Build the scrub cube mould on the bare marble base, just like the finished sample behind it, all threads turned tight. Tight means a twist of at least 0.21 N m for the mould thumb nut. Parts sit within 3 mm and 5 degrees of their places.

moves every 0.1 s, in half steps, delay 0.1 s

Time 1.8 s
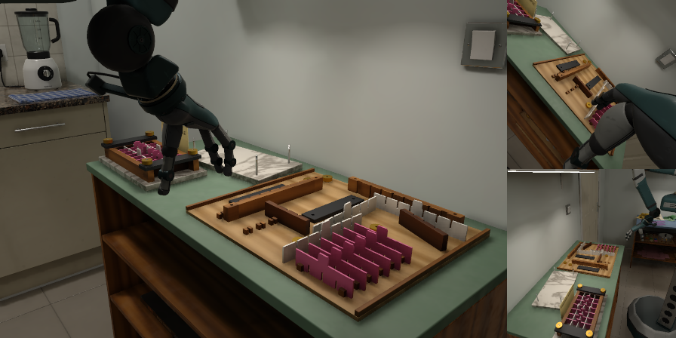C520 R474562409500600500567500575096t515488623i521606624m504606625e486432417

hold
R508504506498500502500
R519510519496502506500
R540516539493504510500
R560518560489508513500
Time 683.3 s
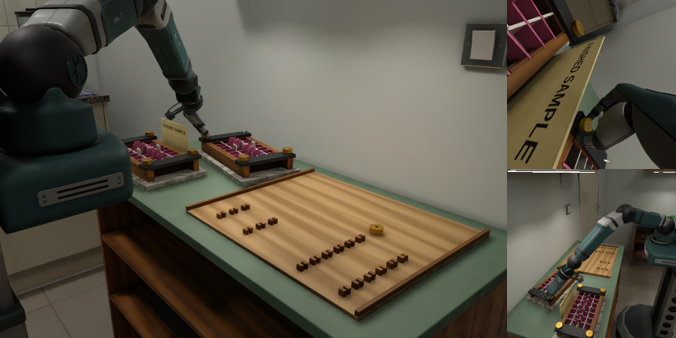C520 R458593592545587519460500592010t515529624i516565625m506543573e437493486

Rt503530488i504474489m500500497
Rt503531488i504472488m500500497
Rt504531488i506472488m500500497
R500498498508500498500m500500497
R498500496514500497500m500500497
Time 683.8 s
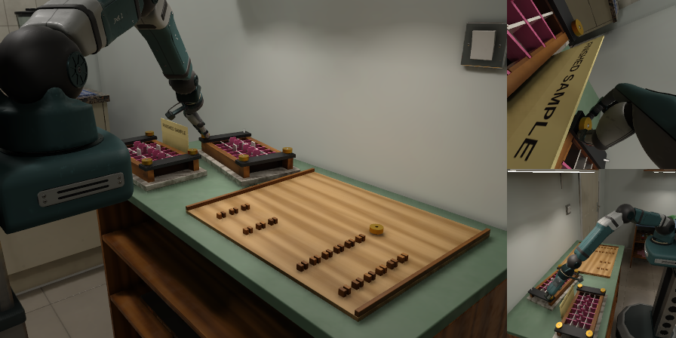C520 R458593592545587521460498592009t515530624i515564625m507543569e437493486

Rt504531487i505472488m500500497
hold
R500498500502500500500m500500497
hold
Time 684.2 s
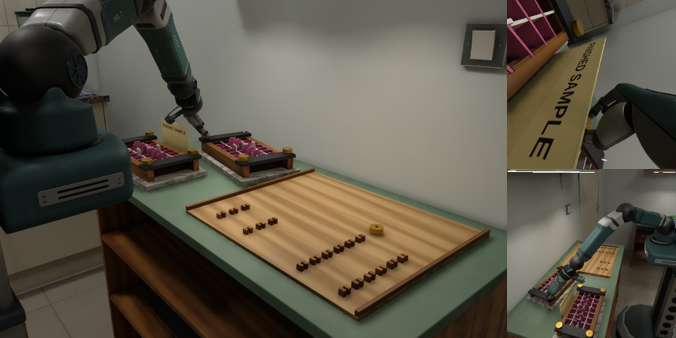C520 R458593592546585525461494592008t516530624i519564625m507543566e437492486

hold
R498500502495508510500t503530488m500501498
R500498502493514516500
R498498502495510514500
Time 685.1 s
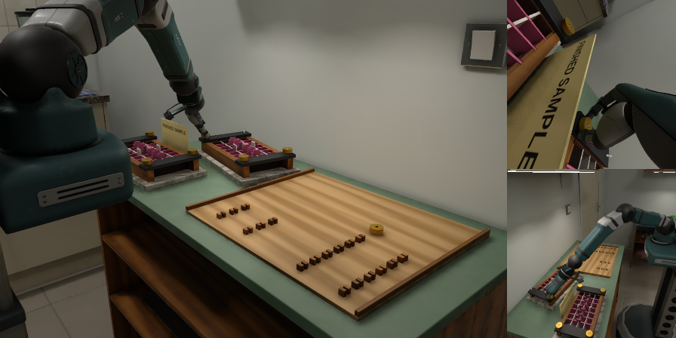C520 R458593592541589520468494594009t514530624i517564625m507545562e437493486

R504496504493524524500
R502496502495520520500
hold
hold
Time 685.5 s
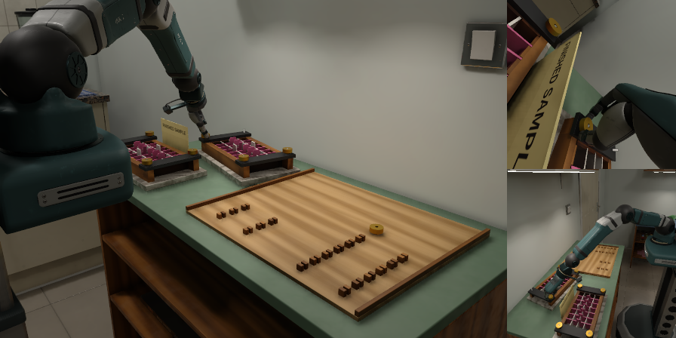C520 R458593592531594512480494598010t513530624i517564625m507545562e438494486

hold
R504498502497514512500t511531487i503472487
R506496502497526524500
R506496502497522518500
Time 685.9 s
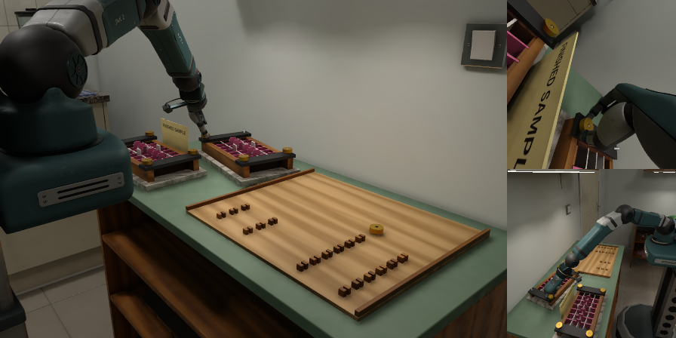C520 R458593592526596509486495599010t512530624i517564625m507545562e438495486

hold
R504498498500502502500t514532487i504474489
hold
R506496498500504502500
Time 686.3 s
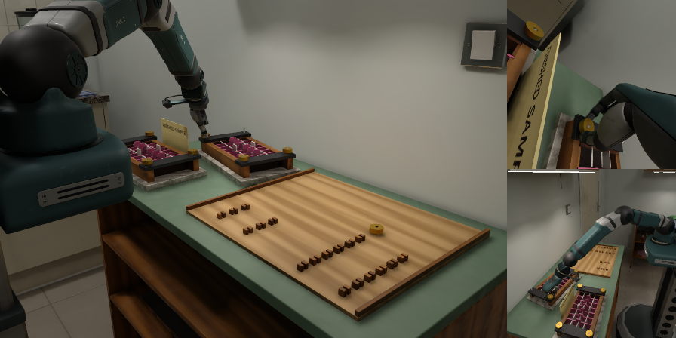C520 R458593592521597507492495600010t511529624i515563625m507545562e439496486

R508496498499516512500
R510496499501526520500t516533486
R508496498501522516500
R508498498
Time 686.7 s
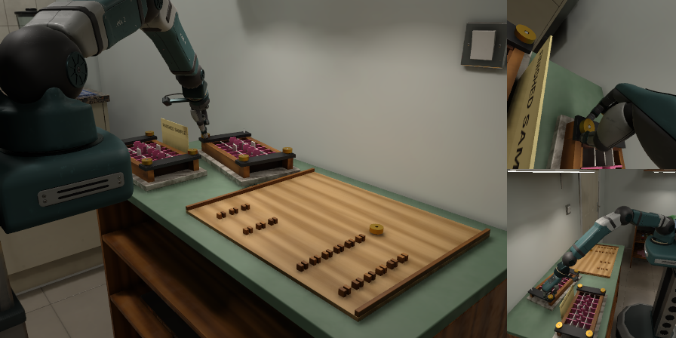C520 R458593592513599505503495600010t509529624i515563625m507545562e439496486

R508498498500504502500
Rt520533486i505475490
hold
R508498498500504502500
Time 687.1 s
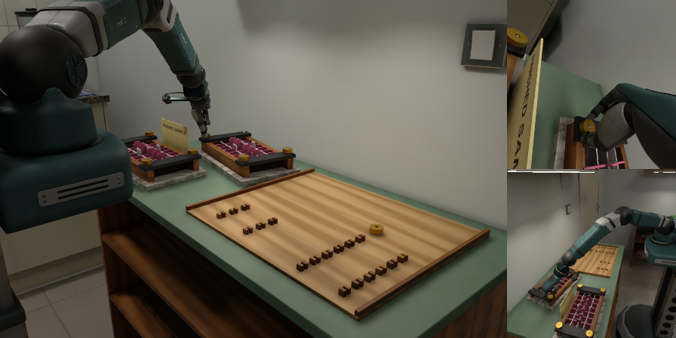C520 R458593592512599504505495600010t511529624i520563625m507545562e440496486

R504498498501516512500i499472487
R502500498503526520500i497471486
R504500498501520516500
Rt516533485i502473488
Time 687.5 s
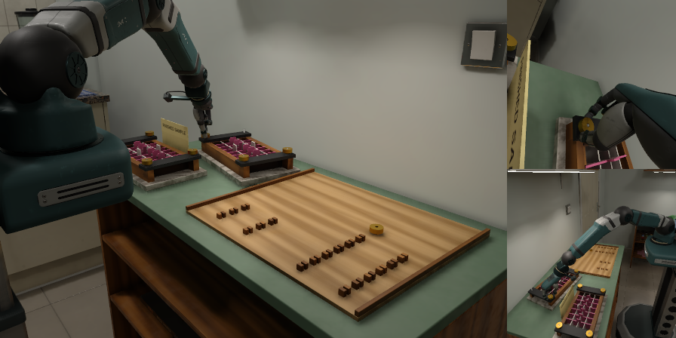C520 R458593592505600504515495599010t514529624i518563625m507545562e440496486

R512500495500504502500t500518493
R511498487t490504500i503479490
R511496487t490501502i503479490
R511498489t491501500
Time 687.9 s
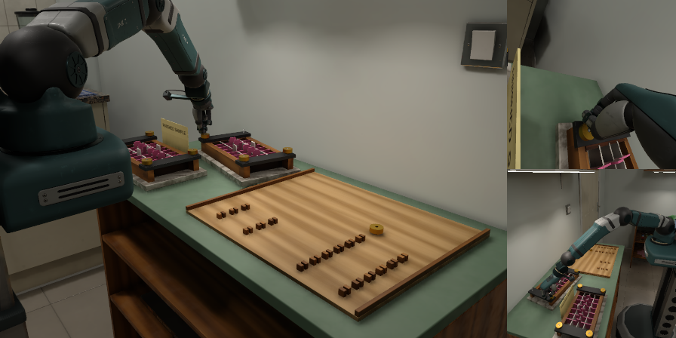C520 R458593593502600505518495598000t527557614i517556623m507545562e440497487

Rt493503499i505478490
hold
R502498496500500500500t493504498 B500500500
R502498496t493505498i505477489
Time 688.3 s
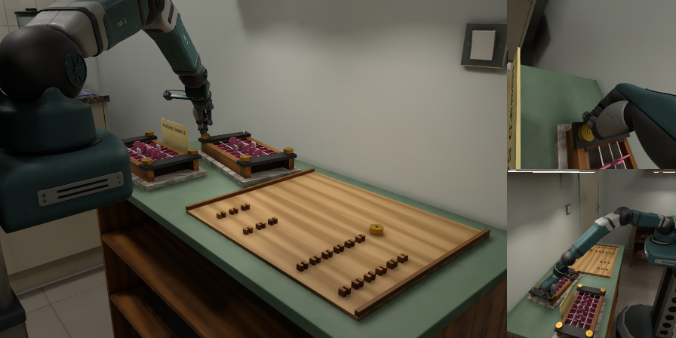C520 R458593593502600505519495598000t526557615i517554623m507545562e440497487

Rt493505497i504479489
hold
Rt494506496i504479489
R502498494t494504497i503480491
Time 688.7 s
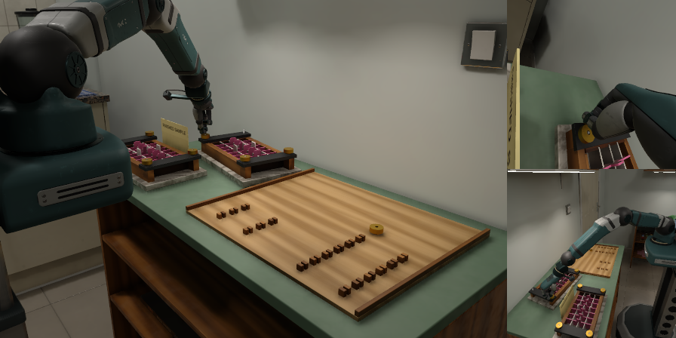C520 R458593593502600505519495598000t527557615i517553623m507545562e440497487

R500498498500500500500t493497500i501487495m500501498
Rt492491503i499495499
Rt491485505i498503502m500501497
Rt491484506i497506503m500499501
R500500500t492486505m500498504
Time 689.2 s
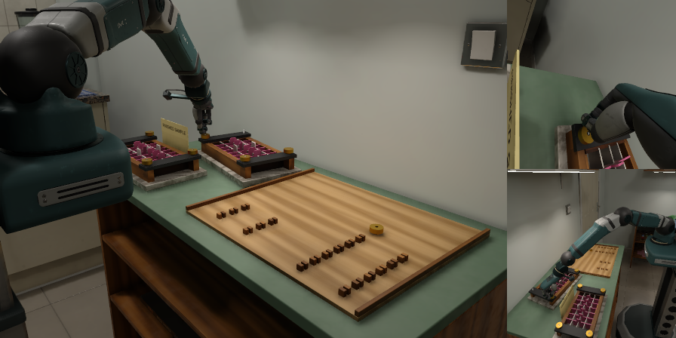C520 R458592593502600505519495598000t525549617i516554625m507546560e440497487

Rt494490504i498501501m500498506
R502506496t495493504m500499505
hold
Rt495495503i499498499m500500502
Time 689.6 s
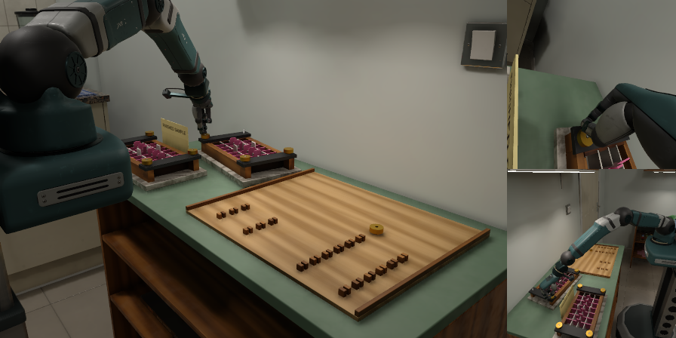C520 R457592594502600505519494598000t521546619i516558627m507544566e439497487

Rt495490504i499502499m500500503
Rt495481504i498513501m500499505
R504508494t495474505i498519501m500500502
Rt494473505i499514500m500500502
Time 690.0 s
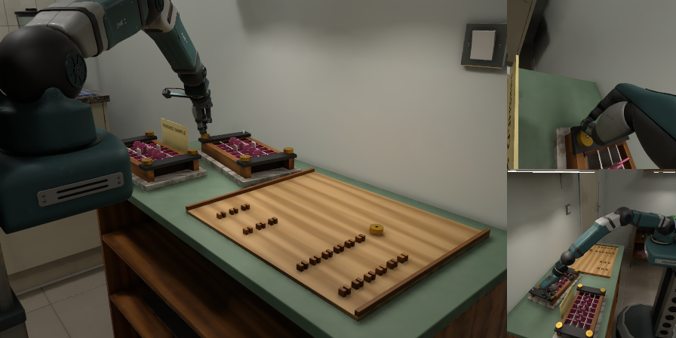C520 R457591594502600506519494598000t521544619i515564627m507543570e439497487

Rt493470505i500507499m499500502
Rt491467505
Rt490464505m500500502
Rt489461504m500500502
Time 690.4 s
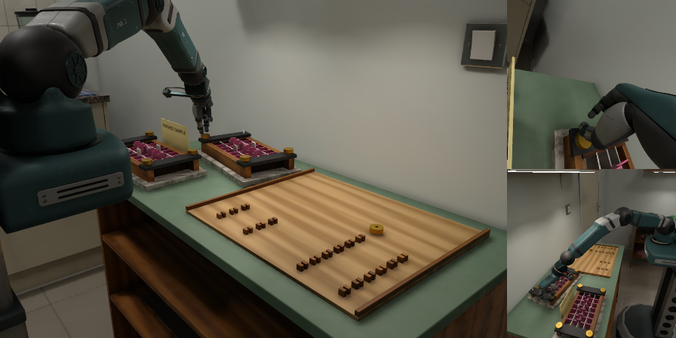C520 R457591595502600506519494598005t521539619i514574627m506544572e440497487

Rt489461502
R498522494
R498504502t502508501
Rt506519501
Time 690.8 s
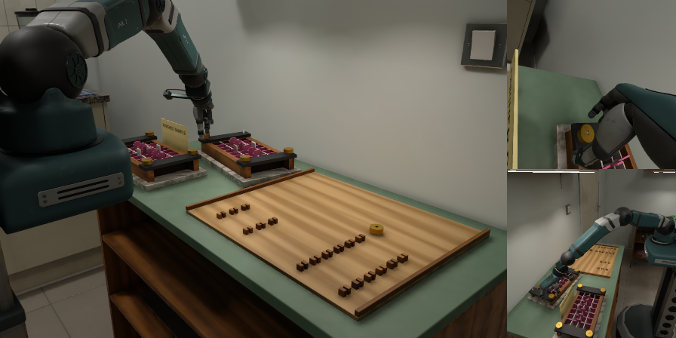C520 R458593593502600505519495598046t509498623i514575627m506543574e440497487

Rt506519501
Rt503511500
hold
hold
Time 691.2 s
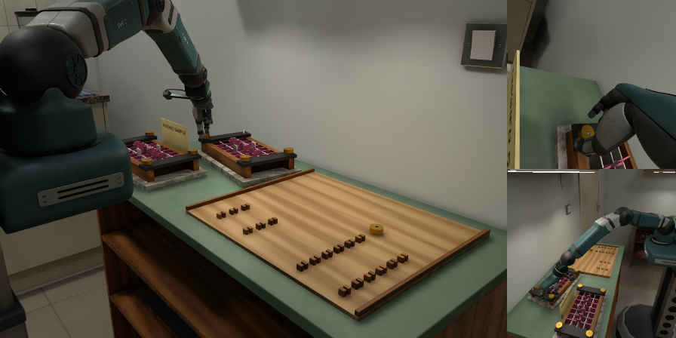C520 R458593593502600505519495598027t515517625i514575627m506543574e440497487

Rt501503500
hold
Rt501503499
Rt501504499
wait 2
R500482494t501506500i500498500
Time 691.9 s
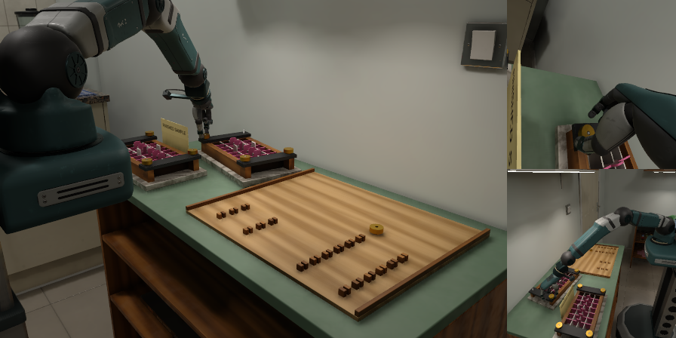C520 R458593593502600505518495598025t515519624i514575627m506543574e440497487

R505464486
R518456471500504500500t501506500
R533462452500508502500t500501500
R555478427500516504500t499498500
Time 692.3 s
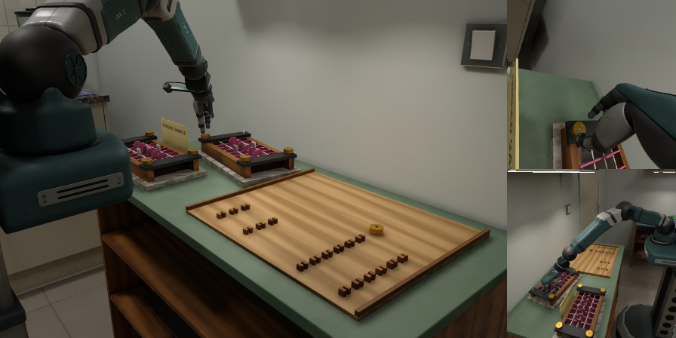C520 R461585587502600505521495598019t516524624i515574627m506543574e441487483

R572492404500520506500t499497500
R581498391498522504500
R581498389498522504500
R583500389498524504500
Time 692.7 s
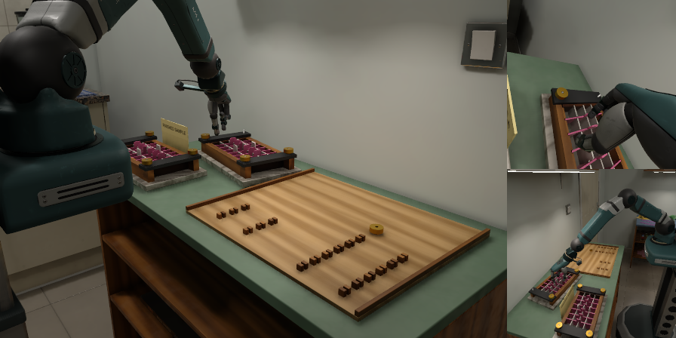C520 R474584569500600505534495594021t515522624i515574627m506543574e445477476

R583500389498524504500
R585500389498524502500
R585500389498524502500
R585500389498524502500
